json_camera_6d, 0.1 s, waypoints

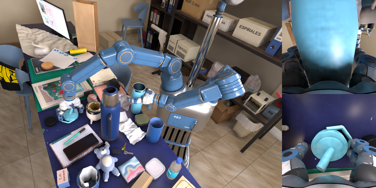R -402 109 974, -20 76 61, -81 22 -54, 93, tips 0 -59 116, 15 57 117, -15 57 117. L -32 -3 999, -93 -25 27, -37 58 -73, 103, tips 0 63 116, 15 -62 117, -15 -62 117. Camera 800, 13 -74 -66
{"right": {"position": [-0.402, 0.109, 0.974], "rotation": [0.547, 0.606, -0.578, -0.814, 0.222, -0.537], "gripper": 0.093, "thumb": [0.000, -0.059, 0.116], "index": [0.015, 0.057, 0.117], "middle": [-0.015, 0.057, 0.117]}, "left": {"position": [-0.032, -0.003, 0.999], "rotation": [-0.024, 0.775, 0.631, -0.371, 0.579, -0.726], "gripper": 0.103, "thumb": [0.000, 0.063, 0.116], "index": [0.015, -0.062, 0.117], "middle": [-0.015, -0.062, 0.117]}}

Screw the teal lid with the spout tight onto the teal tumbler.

{"right": {"position": [-0.402, 0.109, 0.974], "rotation": [0.546, 0.606, -0.578, -0.814, 0.222, -0.536], "gripper": 0.083, "thumb": [0.000, -0.054, 0.116], "index": [0.015, 0.052, 0.117], "middle": [-0.015, 0.052, 0.117]}, "left": {"position": [-0.032, -0.003, 0.999], "rotation": [-0.024, 0.776, 0.631, -0.371, 0.579, -0.726], "gripper": 0.093, "thumb": [0.000, 0.059, 0.116], "index": [0.015, -0.057, 0.117], "middle": [-0.015, -0.057, 0.117]}}
